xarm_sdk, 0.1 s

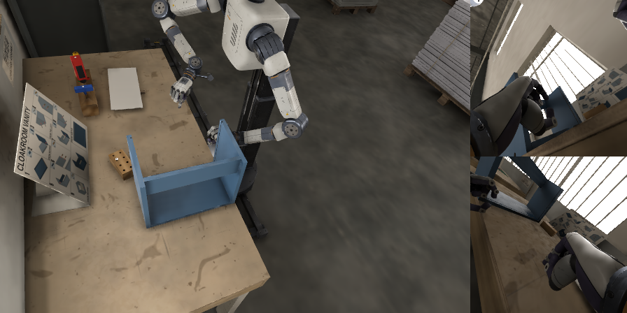R 370 39 914, 32 34 -88, 62 63 47, 0, tips 21 44 80, 17 46 124, 6 44 74, -10 40 66, -22 39 60. L 304 277 908, 97 24 -10, -10 0 -99, 9, tips 18 -30 106, 18 -64 107, 7 -43 74, -10 -40 66, -21 -39 60. Base. Camera 669 1103 1888, -35 -54 -76, -92 37 16
right.set_servo_cartesian([369.5, 39.4, 914.5, 152.1, -0.1, 135.9])
right.set_gripper_position(0)
right.move_thumb(21.5, 43.9, 80.4)
right.move_index(17.4, 46.3, 124.0)
right.move_middle(5.9, 43.5, 74.1)
right.move_ring(-10.0, 39.8, 66.4)
right.move_little(-22.1, 39.0, 60.0)
left.set_servo_cartesian([303.9, 276.6, 908.5, -95.5, 1.5, -76.5])
left.set_gripper_position(79)
left.move_thumb(17.6, -29.8, 105.9)
left.move_index(17.8, -64.3, 107.4)
left.move_middle(6.5, -43.2, 74.0)
left.move_ring(-9.8, -40.4, 65.8)
left.move_little(-21.1, -39.0, 59.7)
base.move(0.0, 0.0, 0.0)

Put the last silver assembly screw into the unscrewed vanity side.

right.set_servo_cartesian([369.4, 39.4, 914.6, 152.1, -0.1, 135.9])
right.move_thumb(21.4, 44.1, 80.4)
right.move_index(16.8, 48.5, 124.5)
right.move_middle(5.9, 43.4, 74.8)
right.move_ring(-9.9, 39.8, 66.7)
right.move_little(-21.9, 38.7, 60.1)
left.set_servo_cartesian([342.0, 281.0, 932.6, -102.4, 4.4, -69.8])
left.set_gripper_position(82)
left.move_thumb(17.7, -29.8, 105.9)
left.move_index(17.7, -64.8, 107.2)
left.move_middle(6.5, -43.2, 74.2)
left.move_ring(-9.9, -40.5, 65.4)
left.move_little(-21.6, -38.8, 59.7)
